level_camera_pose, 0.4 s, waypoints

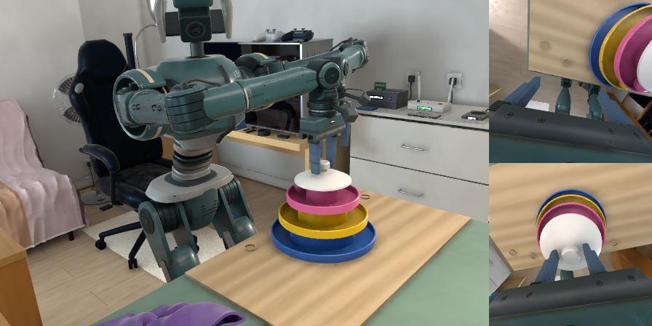R 164 334 943, 1 100 1, -71 1 -70, 46. L 221 347 1128, 0 100 0, -70 0 -71, 110. Base. Camera 526, -2 32 95, 100 5 0
R541583486501600501429501430046 L555587532500600500430500429110 B500500500

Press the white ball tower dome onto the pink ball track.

R536574484501600501429501430086 L555587532500600500430500428110
